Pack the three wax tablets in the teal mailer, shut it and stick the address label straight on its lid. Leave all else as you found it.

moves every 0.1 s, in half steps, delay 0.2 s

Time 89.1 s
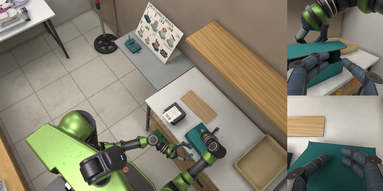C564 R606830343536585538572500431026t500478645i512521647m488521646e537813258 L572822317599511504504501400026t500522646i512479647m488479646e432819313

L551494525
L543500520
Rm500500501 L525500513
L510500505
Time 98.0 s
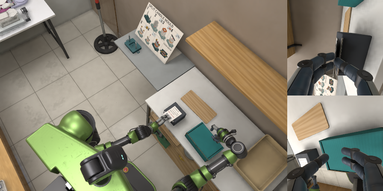C564 R611825344484591538539541418026t500478645i512521647m488521647e556804264 L540842376579507560494600496000t500505645i512492646m488493647e418818307

L564460474504496495500
L592486455
L604496440
L602494425498504501500
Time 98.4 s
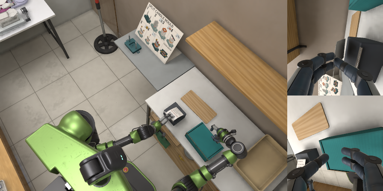C564 R611825344484591538539541418026t500478645i512521647m488521647e556804264 L546833374579505562496600497000t500505644i512492646m488493647e421818309

L594484416494506506500
L588474410490508511500
L585470410488508515500
L587472409489508516500
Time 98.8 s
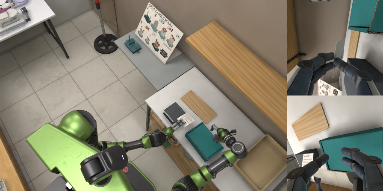C564 R611825344484591538539541418026t500478645i512521647m488521647e556804264 L566831360579508560493600495000t500505644i512492646m488493647e438819314

L590476409489506516500
L590478409491504515500
L586482411490504514500
L573498424491504512500
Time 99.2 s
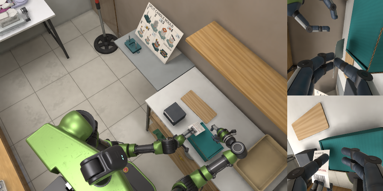C564 R611825344484591538539541418026t500478645i512521647m488521647e556804264 L580827346580518557485598489000t500505644i512492646m488493647e451818314

L556516439492504510500
L532534464
L513542483
L501540497
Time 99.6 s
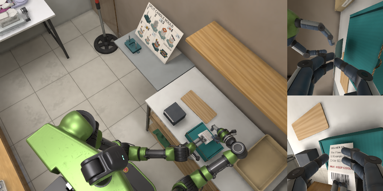C564 R611825344484591538539542418026t500478645i512521647m488521647e556804264 L593828333580527554478596485000t500505644i512492646m488493647e466813312

L496532500
L496520500
hold
hold
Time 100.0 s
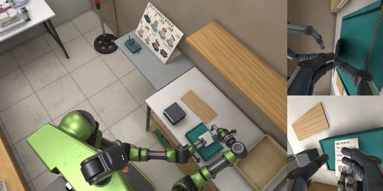C564 R611825344484591538539542418026t500478645i512521647m488521647e556804264 L594835332580527554478596484000t500505644i512492646m488493647e467813311

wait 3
L498496501
hold
hold
R491510501 L496500500495500508500
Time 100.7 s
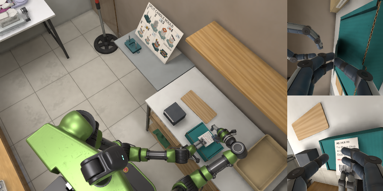C564 R611825344484591538539542418026t500478645i512521647m488521647e556804264 L594836332580527554478596484000t500505644i512492646m488493647e467813311

R485526502 L496502500492500514500
R477544505499502498500 L498504501487500520500
R474552507 L498508501486500523500
R475554506 L499508503486500523500
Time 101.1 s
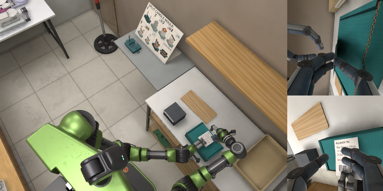C564 R610827344484591538539542418026t500478645i512521647m488521647e554805263 L594836332578533553473594482000t500505644i512492646m488493647e470812311

R483550503 L498506501487500520500
R491544501 L498504501
R496538500 L497502499494500506500
R496534500
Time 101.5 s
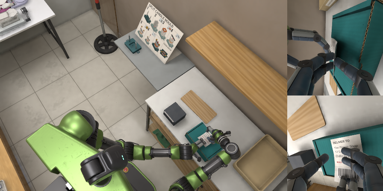C564 R607836345485591538538541417026t500478645i512521647m488521647e551807262 L594838333574545550462589475000t500505644i512492646m488493647e474810312

R496530500
R496524500m500504502
Ri500503502m500507503
R494518501500500500500i500505503m500510504
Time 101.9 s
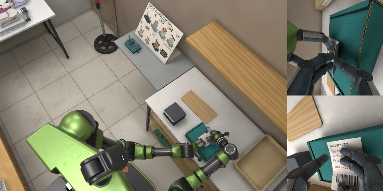C564 R607841345485591538538541417022t500478645i512518645m488516644e550808262 L594839332572549549460587472000t500505645i512492646m488493647e475810312

Ri500507503m500512504 L500494500
Ri500509503m500513505
Ri500510504m500515506 Lt500493497i500505498m500507497
Ri500511504m500516506 L496494498t500498499i500502499m500502499
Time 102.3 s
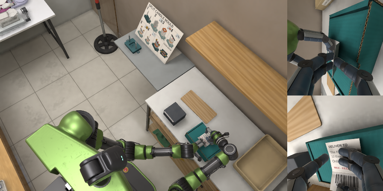C564 R607841345486591538538541417019t500478645i512516644m488514644e550808262 L594839333572549549460587472000t500505645i512492646m488493647e475810312

Ri500512504m500517506 Lt500501500i500499500m500499500
Ri500512504m500518505 L493494497t500502500i500498500m500498500
Ri500513504m500519505 Lt500502499i500496500m500496500
Ri500514504m500520505 L493496497t500502499i500495500m500495500
